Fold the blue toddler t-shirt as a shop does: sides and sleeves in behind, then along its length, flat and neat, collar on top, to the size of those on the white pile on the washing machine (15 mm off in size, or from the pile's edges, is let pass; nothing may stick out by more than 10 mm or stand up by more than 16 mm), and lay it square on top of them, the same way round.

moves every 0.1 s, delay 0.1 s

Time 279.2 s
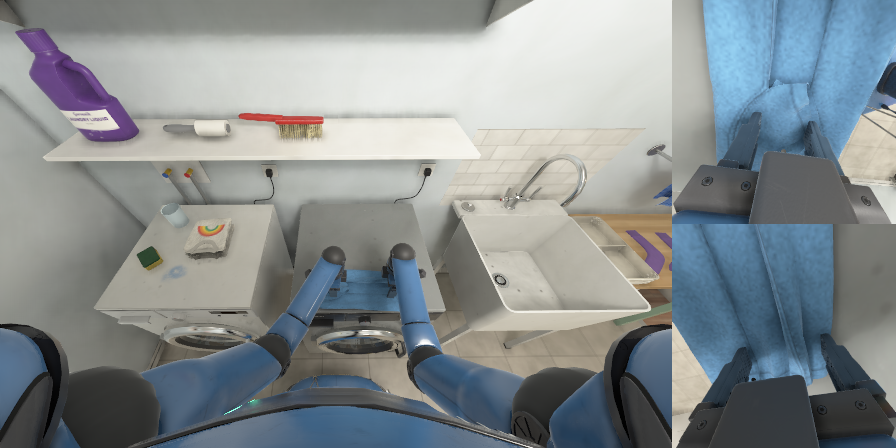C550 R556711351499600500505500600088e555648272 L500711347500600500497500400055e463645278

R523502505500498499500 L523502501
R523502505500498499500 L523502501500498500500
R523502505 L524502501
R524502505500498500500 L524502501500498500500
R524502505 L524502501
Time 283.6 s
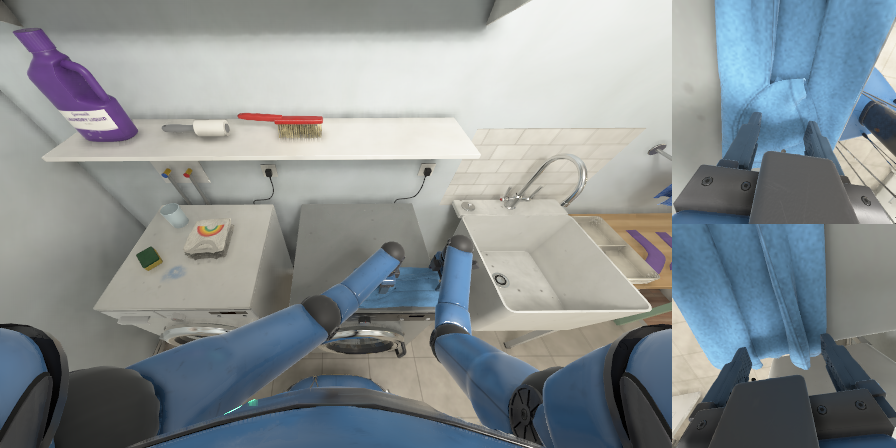C550 R600704356500600500502500600088e569643282 L544704348500600501504501400055e490626292

R500479497504512502500 L500479495504489499500
R500477497504513501486 L500477495504487499500
R500474497505514501500 L500474495504486499500
R500473496505516502487 L500473495505485498497
R500472497505516502500 L500472494505484498500
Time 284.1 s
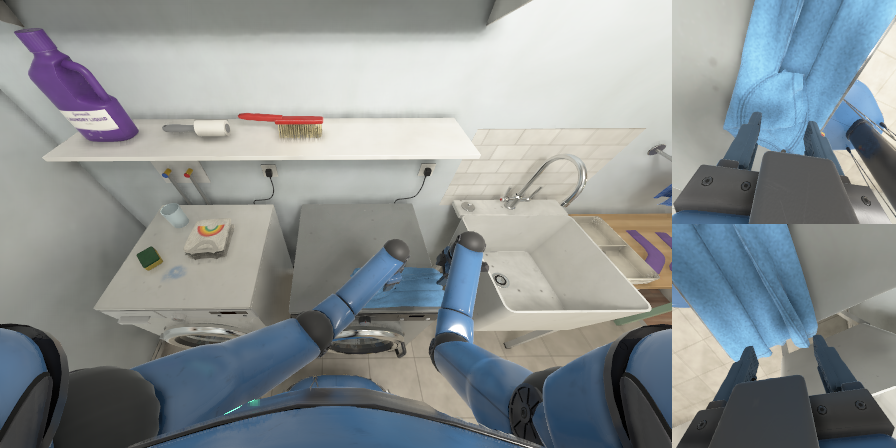C550 R600691354498600510527491596063e568646277 L544690346502600510530509405055e486633285

R500471497505515502494 L500472494505485499500
R500473497505515502500 L500473495505486499500
R500476497504514501495 L500476495504486499500
R500479498504512501500 L500479496504488499500
R500482498503510501500 L500482497503491499500
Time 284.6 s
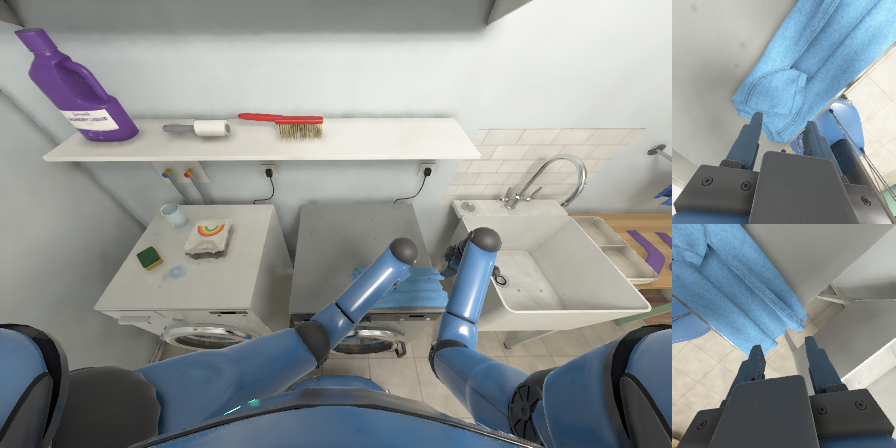C550 R600677353500598519552484584052e567647274 L544676343501598519554516417052e485636281

R500490499502506501500 L500490498502494499500
R500497500 L500497500
hold
R500500500
hold
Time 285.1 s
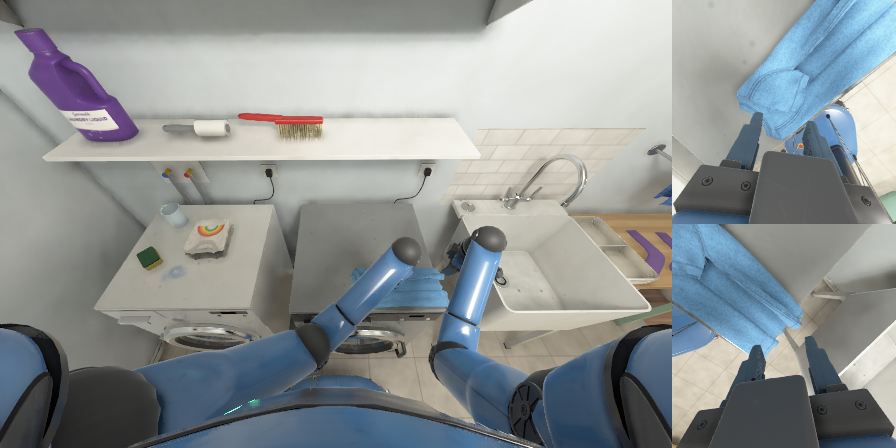C550 R600674353500598521557483580052e567647274 L544674343500598521558517421052e485636280

hold
L500499499
B499497501
B499493502
B498489504
B498485504
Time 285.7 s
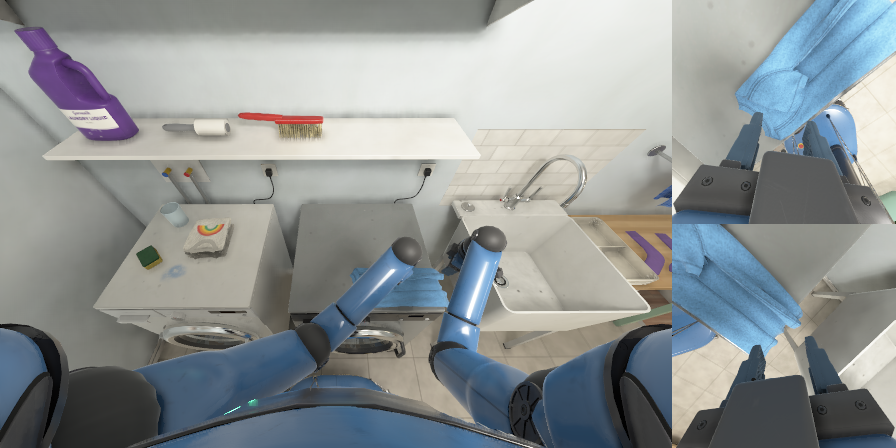C550 R600674353500598521557483581052e567647274 L545673343500598521558516420052e485636280

B497481505
B496477506
B496474507
B496472508
B495469509
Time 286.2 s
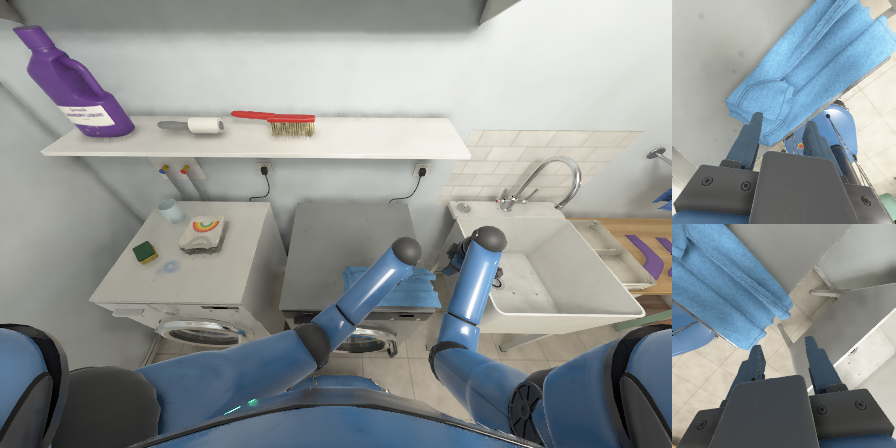C550 R600674353500598521557483580052e566647274 L544673343500598521558517420052e484636281

B494465509
B494462510
B494460511
B493458511
B493456512
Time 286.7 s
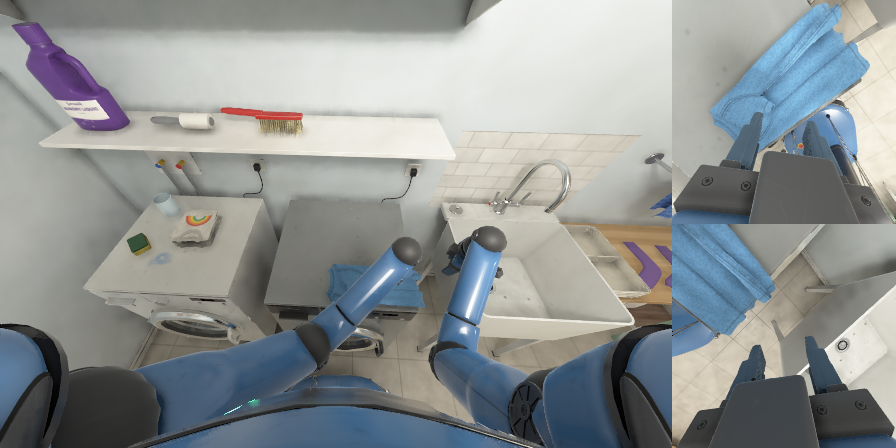C550 R600674353500598521557483580052e565647274 L544673343500598521558517420052e483636281

L500500500 B493454513
B493452513
B493451513
B493450514
B492449514
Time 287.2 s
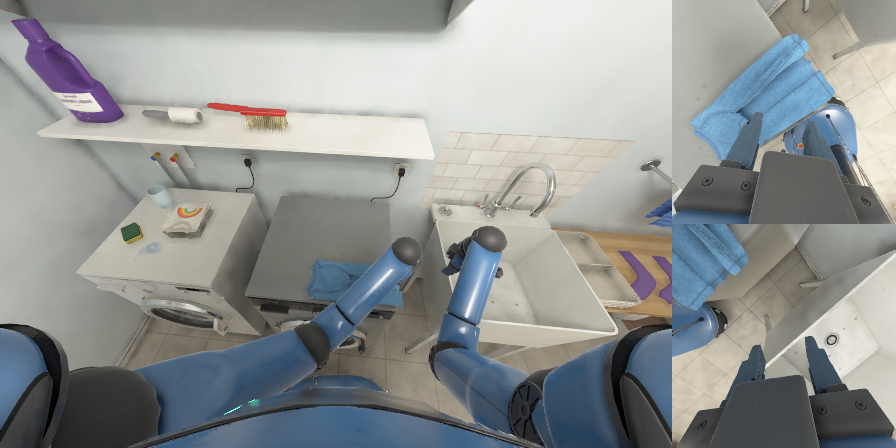C550 R600674353500598521557483580052e565647274 L544674343500598521558517420052e483636281

B492448514
B492448514
B492448514
B492448514
B492449514
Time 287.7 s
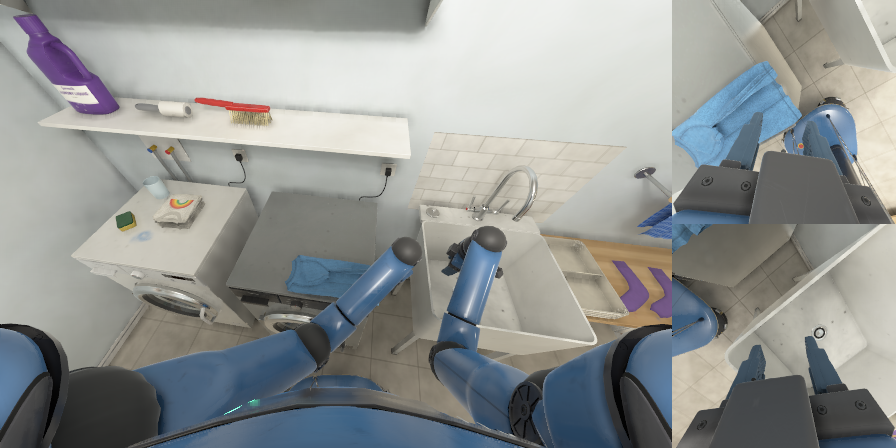C550 R600674353500598521557483580052e567647274 L544673343500598521558517420052e485636280

B492450514
B493451513
B493453513
B493454512
B493456512
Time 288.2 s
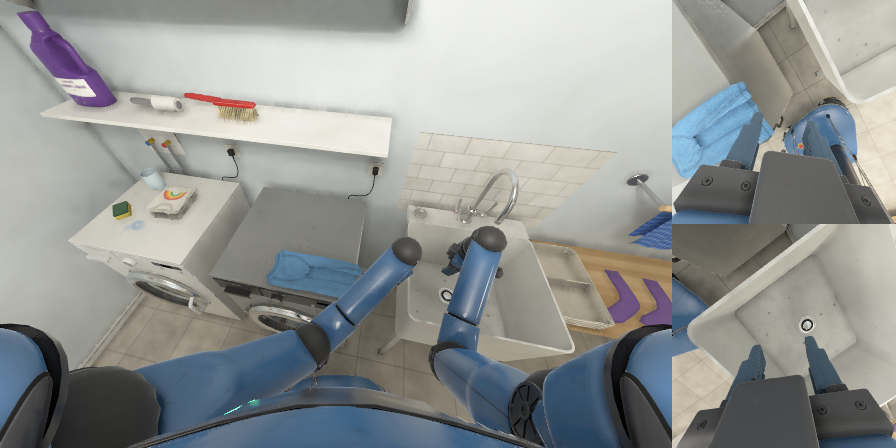C550 R600674353500598521557483580052e567647274 L544674343500598521558517420052e485636280

B494458511
B494461511
B494463510
B494466509
B495469509
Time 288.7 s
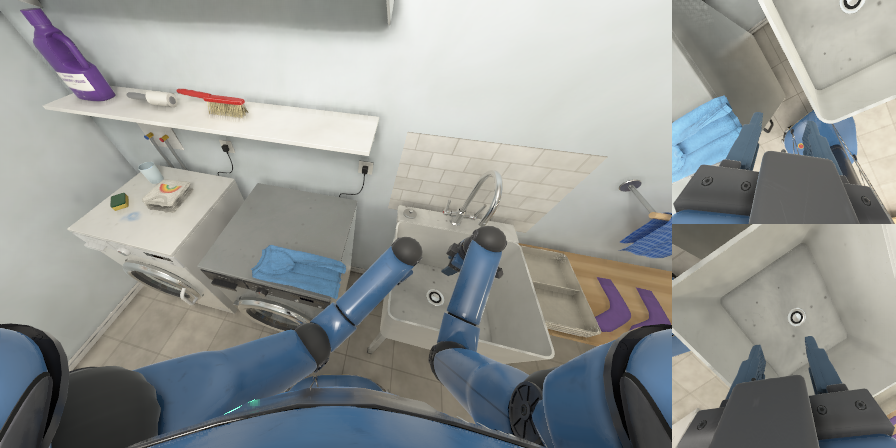C550 R600674353500598521557483580052e567647274 L544674343500598521558517420052e485636280

B496472508
B496475507
B496478506
B497482505
B498486503
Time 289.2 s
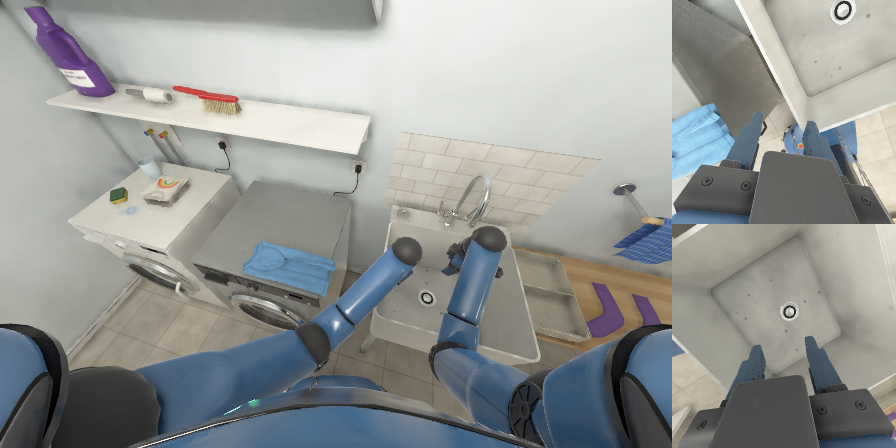C550 R600674353500598521557483580052e566647274 L544674343500598521558517420052e484636280

B499490502
B499493502
hold
hold
hold
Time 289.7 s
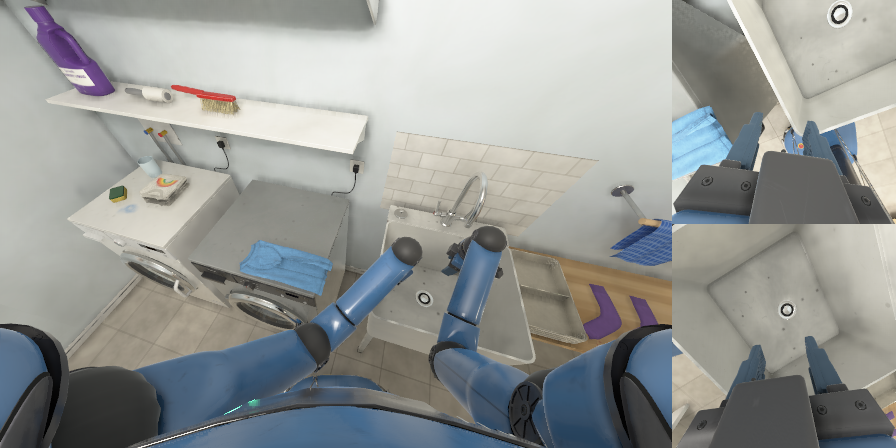C550 R600674353500598521557483580052e567647274 L544674343500598521558517420052e485636280

hold
hold
hold
R493501501499502503500 L497501500502499501500
R484502502498505505503 L492501501504499502503
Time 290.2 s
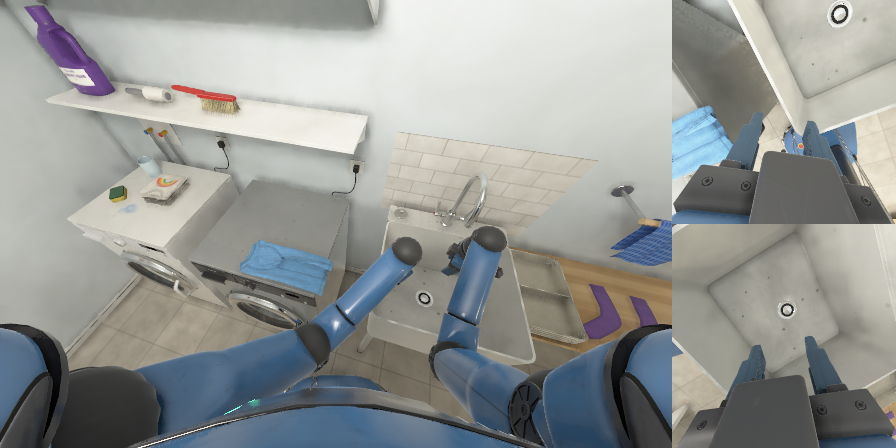C550 R598675353497598520559486579052e567647274 L543674343499597523559519421052e485636280

R479502503497506506500 L489502501505499502500
R476501503497507507505 L487502501505498502505
R474501504497507508500 L487502501506498502500
R473502504497508509503 L486503501507498503500
R471503504496509510500 L485503502507498503500
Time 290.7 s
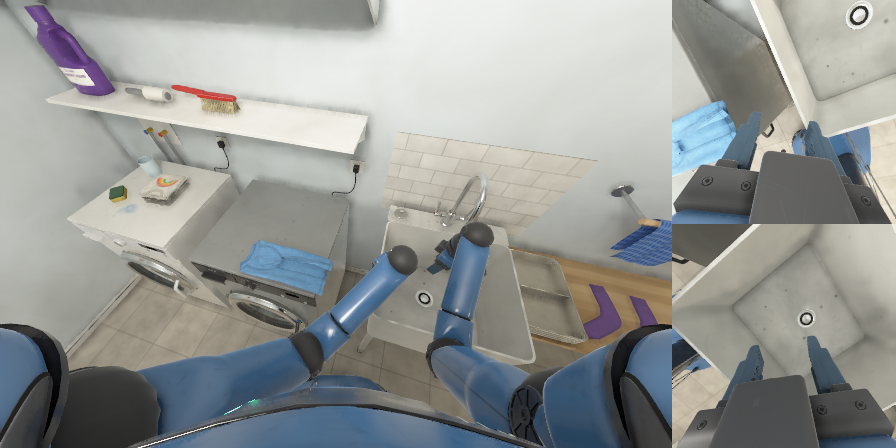C550 R584676355486598515571500570060e566646276 L536675343494594533560530426057e481640275

R469503505496509510500 L485503502508498503505
R467503506496510511500 L484503502508497504500
R465503506496510511505 L482503501508497504503
R464503506496510512500 L481503502509497504500
R462503506495511512503 L481503502509497504503
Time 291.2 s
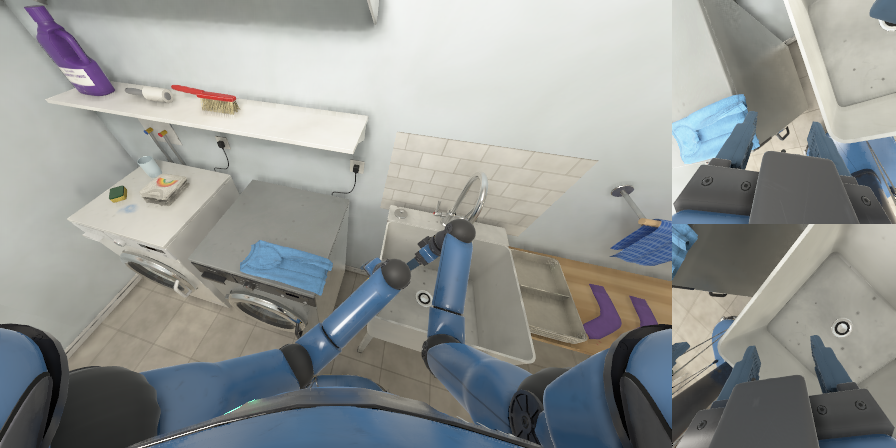C550 R567678358470595511580519557065e563646278 L528677344486588546561544434065e475644269

R462503506495512512500 L481504501509497504500
R461502507495512513503 L481504502510497504503
R460503507495511513500 L480503502510497504500
R461502507496511513503 L480503502510497504503
R461502507496512513500 L480503501510497504500
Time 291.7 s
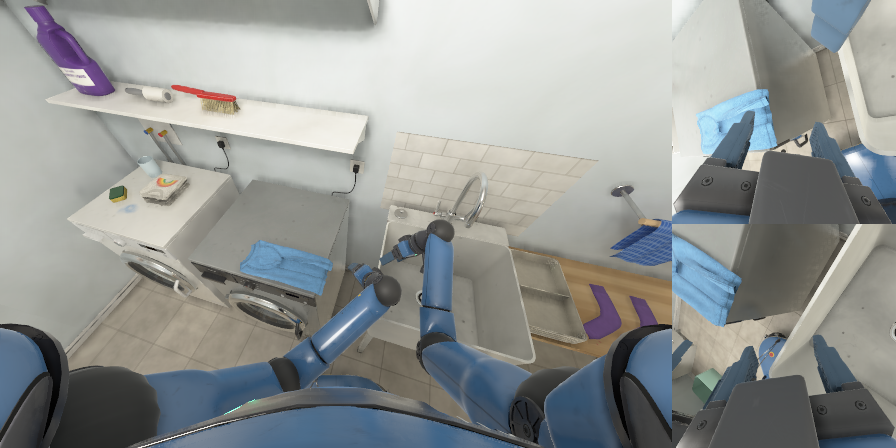C550 R543680362449585512583545533074e560646278 L516679345476575561560561449074e468647263

R461502507495512513503 L480502501509497504500
R462502507495512513500 L481502501509497504500
R463502508496511512500 L481503501509497504505
R464502508496511512500 L482503501509497504500
R466502507496511512505 L482503501509497504500
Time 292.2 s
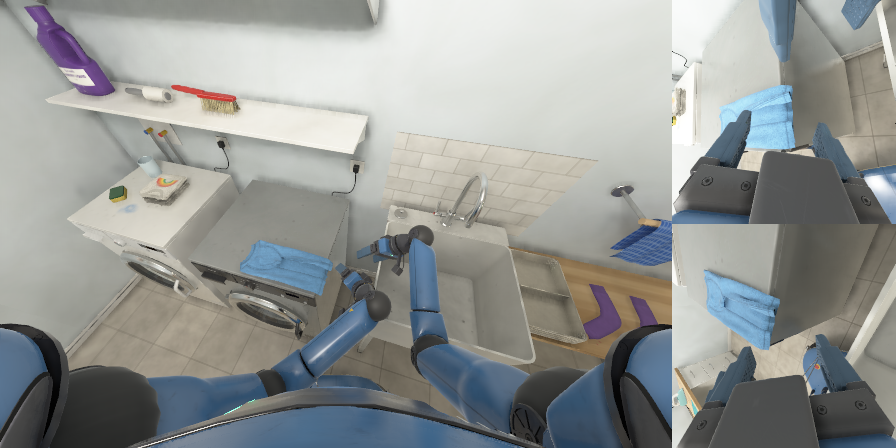C550 R524681366435574516576564512077e557647277 L506680346468563570558572462079e461650258

R468502507496510511500 L483502501509498504500
R469501506496509510500 L484502501508498503505
R471501506497509510500 L485502501507498503500
R474501506497509509504 L485502501507498503500
R476501506497508508500 L487502500506498503500
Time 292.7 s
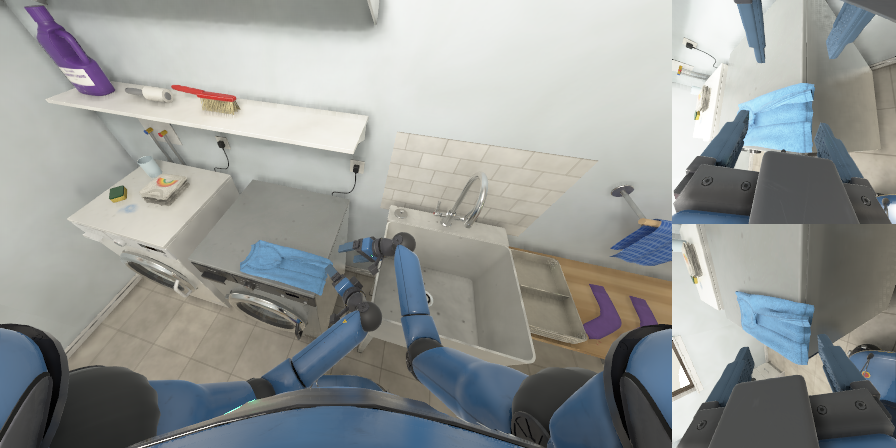C550 R507682369425562524563578493086e554647275 L498682347461550578554580476084e456651254

R478501505497507508500 L489501500505498502503
R480501504498506507500 L490500500505498502500
R483500504498505506500 L491501500505498502500
R491500502 L495501500
R497500500500501501500
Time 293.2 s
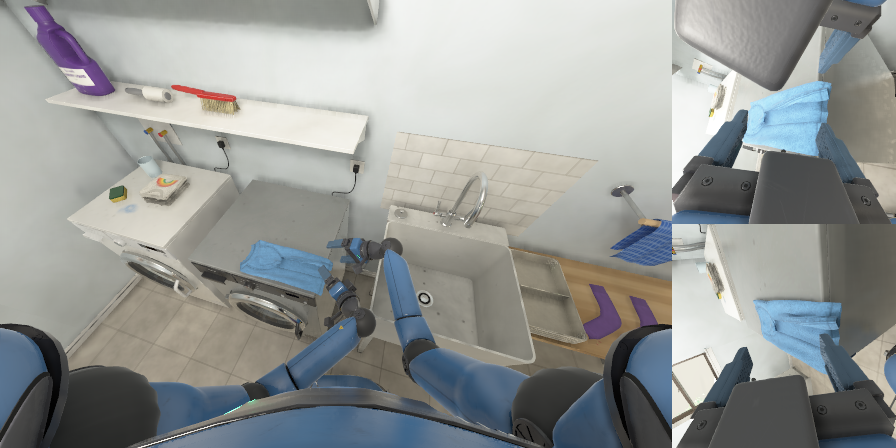C550 R498682371421555529552584484086e552647275 L493682347457542580552584484087e454651252

hold
hold
hold
hold
R500501500 L500501500
R500507500e500507501 L500507500e499507500
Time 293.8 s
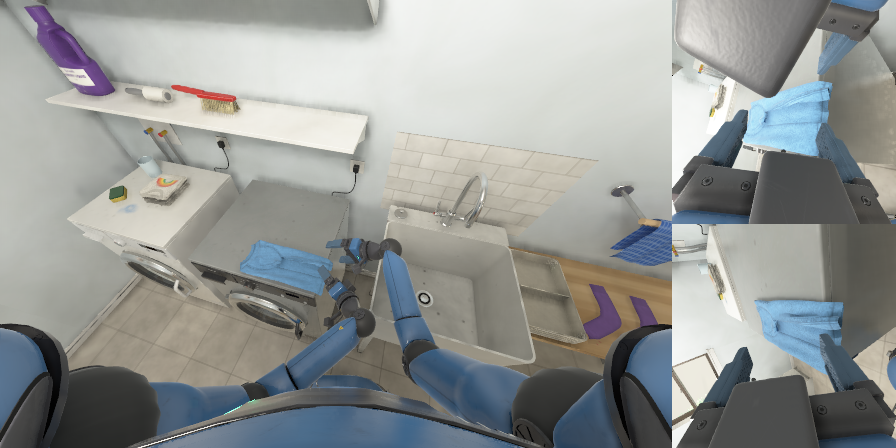C550 R498683371421554529552584484086e552647274 L493682347457542580552584484087e454651252

R500514500e500515500 L500514500e499515499
R500520500e500520500 L500520500e499520499
R500525500e500520501 L500525500e500521500
R500525500e500520501 L500525500e500521500
R500520500e500520500 L500521500e500520500
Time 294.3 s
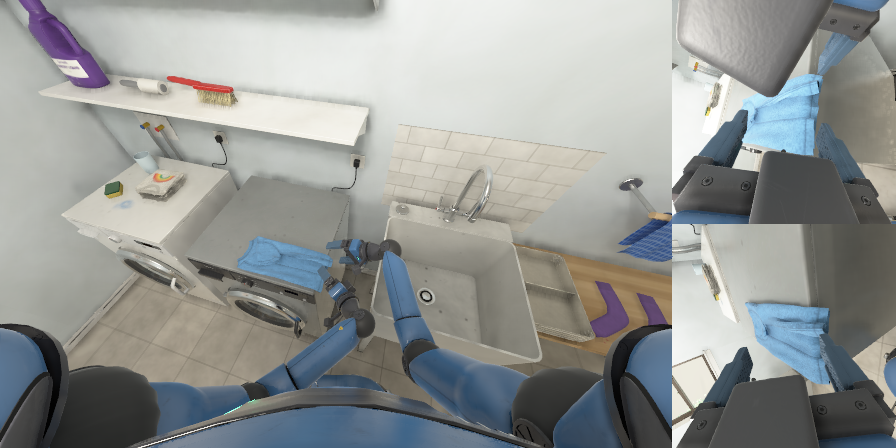C550 R498684371421554529552584484086e552647274 L493684347457542580552584484087e454651252

R500518500e500520500 L500518499e499520500
R500520500e500520500 L500519499e499520500
R500520500e500520500 L500520500e500520500
R500519500e500520500 L500519500e500520500
R500519500e500520500 L500519500e500520500
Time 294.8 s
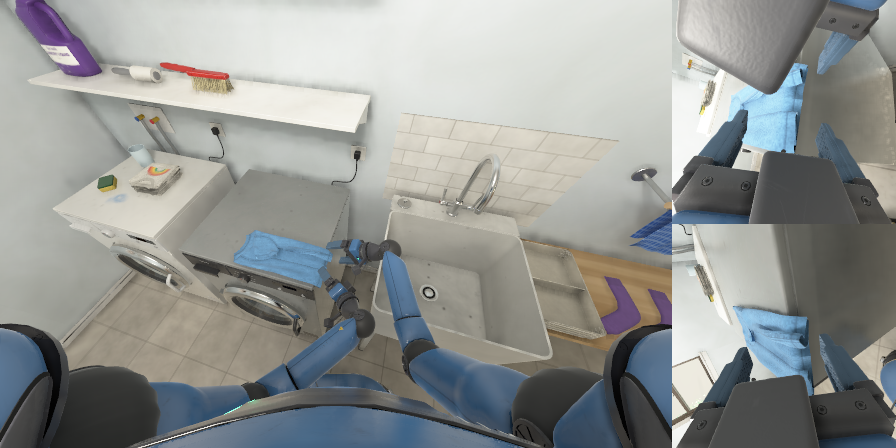C550 R498684371421554529552584484086e552647275 L493684347457542580552584484087e454651252

R500519500e500520500 L500519500e500520500
R500515500e500520500 L500516500e499520500
R500509500e500516500 L500509500e499516499
hold
hold
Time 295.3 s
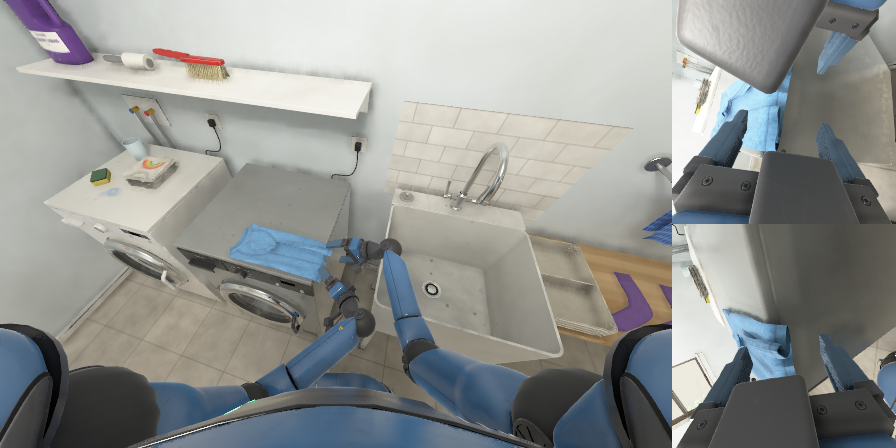C550 R498682371421554529552584484086e552647274 L493682347457542580552584484087e454651252

hold
R500500499
hold
R499500500 L498500500
R496500501 L495500501
R491500503 L491500503
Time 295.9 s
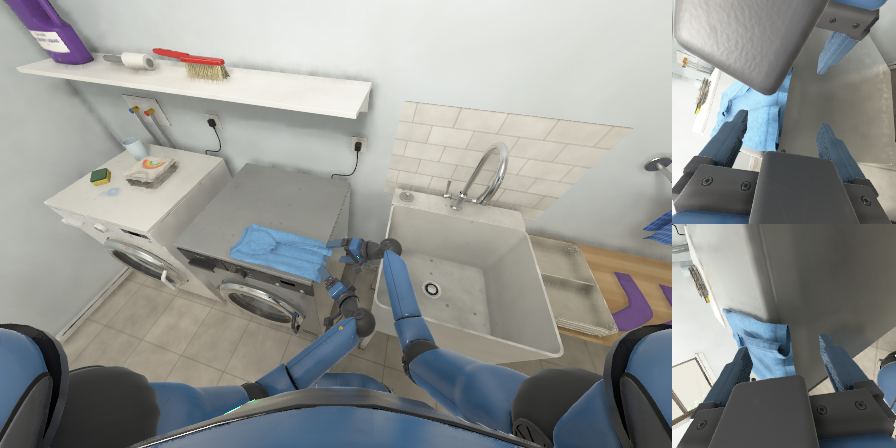C550 R497682371421554529552584484086e551647275 L492682347457542580552584484087e453651252

R487501504 L488500504
R485501505 L484500504
R483501505 L482500505
R482500506 L482500506
R483500505 L483501505
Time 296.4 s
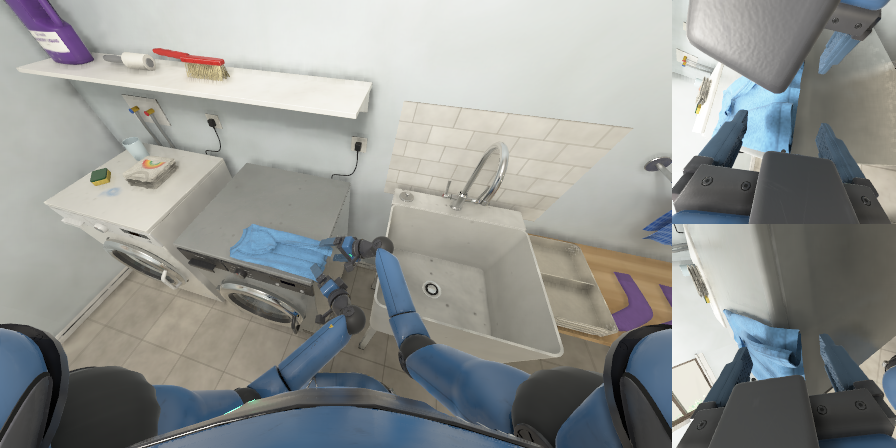C550 R488683374421555529552584484086e549646278 L483682350457542580552584484087e449651249

R487500505 L485500504
R490501503 L489500503
R494500502 L493500502
hold
R500499499500500500490 L500499500500500501488
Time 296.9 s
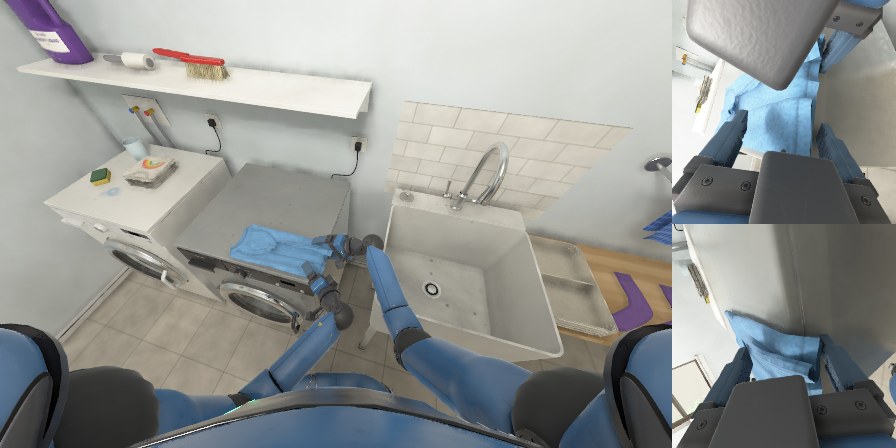C550 R484683376421555529552584484086e547645281 L478682351457542580552584484087e447651247

R502499499 L502499499
R503499499500500500477 L504499499500500500475
R503499499 L504499499
R504499499500500500475 L504499498500500500470
R504498499 L504499498
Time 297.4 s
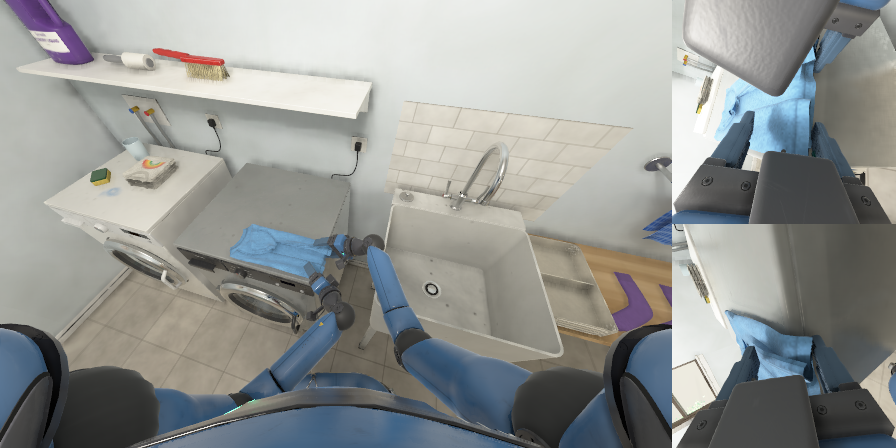C550 R485683375422555529552584484056e548645280 L479682351457542580552584484057e448651248

R503496499501500500490 L502498499501500500486
R503499498500500500490 L503499499
R503499499500500500490 L502498499500500500490
R504500499500500500490 L503499499500500500490
R503498499500500500490 L503498499500500500490
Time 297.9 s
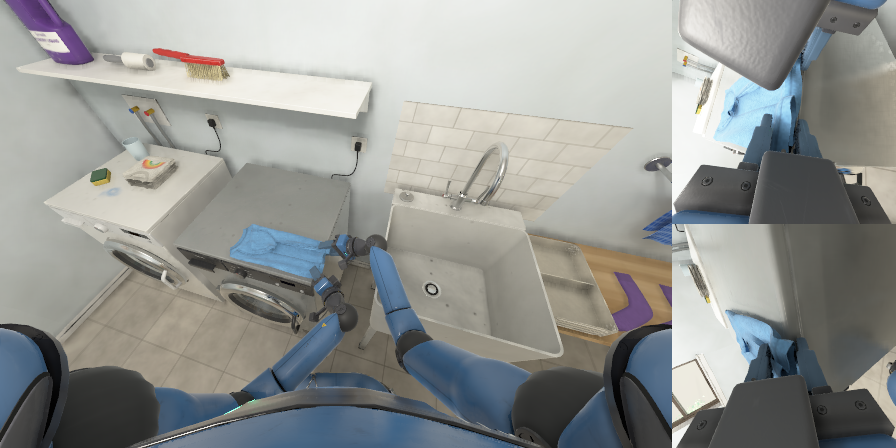C550 R487682375421554529552584484029e548646279 L482682350457541580552584484026e448651248

R503499498500500500490 L503499498500500500490
R503499498500500500490 L502499499500500500491
R502499499500500500490 L502499499500500500492
R501500500500500500495
R501500500500500500495 L501501500
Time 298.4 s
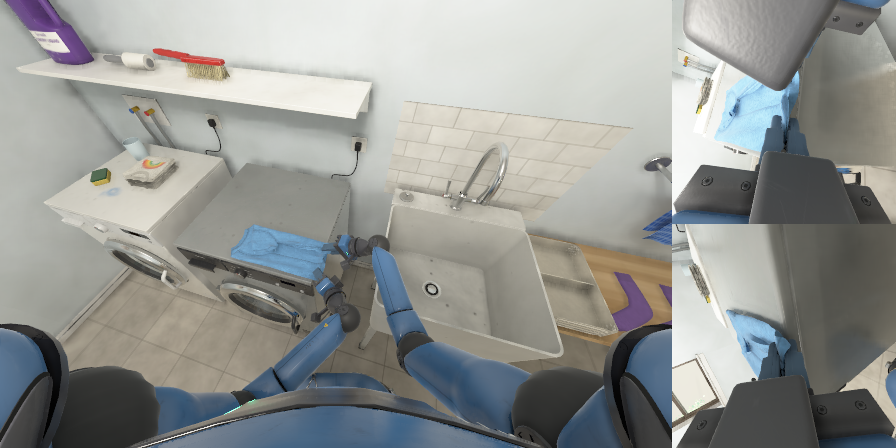C550 R488681374421554529552584484007e549646278 L483681350457541580552584485008e449651249

hold
hold
hold
hold
R497497501 L497495501
R495494502500500499500 L494491502499500499500
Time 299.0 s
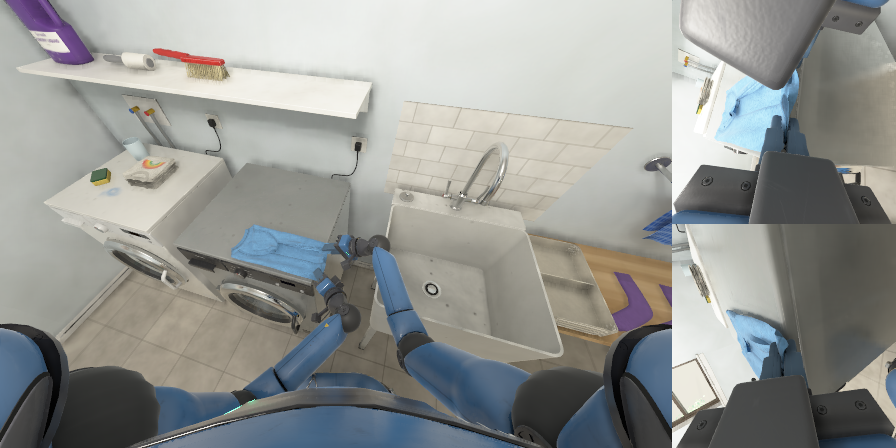C550 R488681374421554529552584484007e549646278 L483681350457541580552584484008e449651249

R493491502500499498500 L492489502
R491490502 L491489502499500499500
R490489502499500499500 L490489503499500498500
R490488503499500498500 L490488503
R489487504500500498500 L489487503500500498500
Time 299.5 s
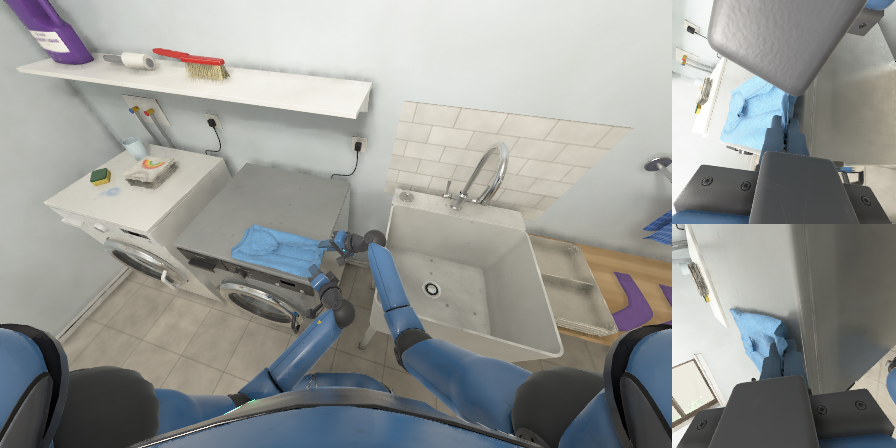C550 R483675376423557528555582484007e547645281 L477674351458544580554582483008e446651247

R488486504500500498500 L489486504500500498500
R487485504499500498500 L487485504500499498500
R486484504499500497500 L486485504499500497500
R486484504499500497500 L485483504499500497500
R485482504499500497500 L485482504499500497500
